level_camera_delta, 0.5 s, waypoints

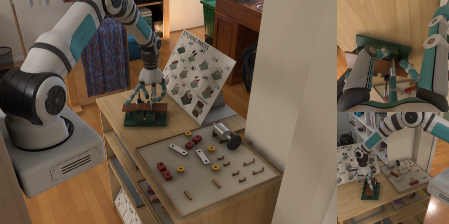R -75 761 1258, 0 100 0, 76 0 -65, 36, tips 0 -26 147, 109 -35 133, 15 21 147, -15 21 146, -112 -36 130. Base. Camera 842, 0 55 83, 100 1 0

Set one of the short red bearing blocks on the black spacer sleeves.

R504444494t500500500i503498497m501501500r500500500l499500500
